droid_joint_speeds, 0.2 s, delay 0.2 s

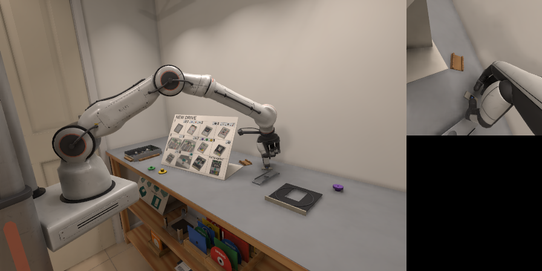R joints 42 55 63 23 53 -102, 691 -432 18, -2 -15 -99, 93 35 -7, 12, tips 24 43 155, 25 91 157, 9 61 105, -14 57 93, -30 56 84. Torso joints 485. Base. Camera -259 -708 419, 81 54 -23, 54 -84 -7

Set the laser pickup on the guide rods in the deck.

[0.01, 0.08, -0.05, 0.02, 0.01, -0.08, 0.91, 0.000, 0.000, 0.000, 0.000, 0.000, 0.000, 0.000, 0.000, 0.000, 0.000, 0.000, 0.000, 0.000, 0.000, 0.000, 0.001, 0.000, 0.000, 0.00]
